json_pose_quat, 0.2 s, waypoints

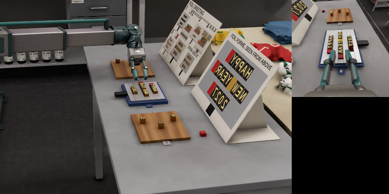R 861 68 56, -1 -86 -50, -100 2 0, 28. Base. Camera 482 -1742 808, 20 89 -42, 98 -21 2
{"arm": {"position": [0.861, 0.068, 0.056], "rotation": [0.354, 0.608, -0.618, 0.350], "gripper": 0.028}, "base": [0.000, 0.000, 0.000]}

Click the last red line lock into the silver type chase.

{"arm": {"position": [0.866, 0.045, 0.101], "rotation": [0.342, 0.595, -0.659, 0.307]}}
